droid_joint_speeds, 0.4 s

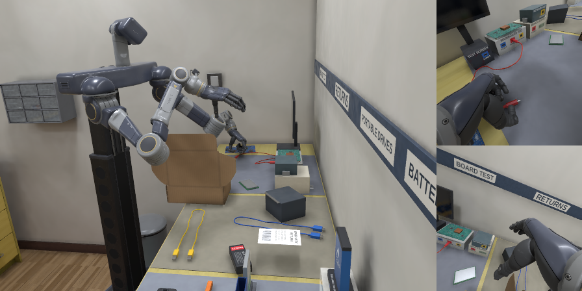R joints 11 69 -47 108 33 -94 58, 506 35 372, 24 38 -89, 94 13 31, 96, tips 15 -12 123, 21 106 124, 4 106 125, -13 107 122, -28 104 102. L joints 28 52 84 72 -19 -113 -92, 335 489 25, -3 -41 -91, -100 7 0, 17, tips 17 -24 107, 17 -69 108, 6 -43 74, -10 -40 66, -21 -39 59. Torso joints 674. Base. Camera 1058 -1208 656, -42 86 -30, 90 42 -6

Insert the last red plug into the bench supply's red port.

[0.00, 0.00, 0.00, 0.00, 0.00, 0.00, 0.00, 0.00, 0.000, 0.000, 0.000, 0.000, 0.000, 0.000, 0.000, 0.000, 0.000, 0.000, 0.000, 0.000, 0.000, 0.000, 0.000, 0.10, -0.35, -0.56, 0.00, 0.64, -0.07, 0.38, 0.82, 0.000, 0.000, 0.000, 0.000, 0.000, 0.000, 0.000, 0.000, 0.000, 0.000, 0.000, 0.000, 0.000, 0.000, 0.000, 0.001, 0.000, 0.000, 0.000]
